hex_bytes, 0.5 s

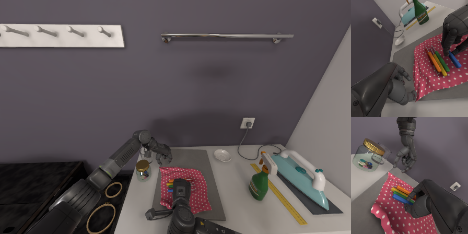R 11 569 349, 2 89 45, 5 -45 89, 0, tips 15 36 124, 16 57 125, 7 45 62, -11 43 56, -22 42 51. L -62 541 491, 0 100 0, -96 0 -28, 18, tips 15 -24 124, 15 -70 125, 6 -44 74, -10 -40 66, -22 -39 60. Base. Camera 821, 0 45 90, 100 0 0

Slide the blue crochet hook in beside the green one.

7FB8648478038237BBFFF800800800800800800800800800800800800800800800800800800800800800D08800800800800800800800800800800800800800800800800800800
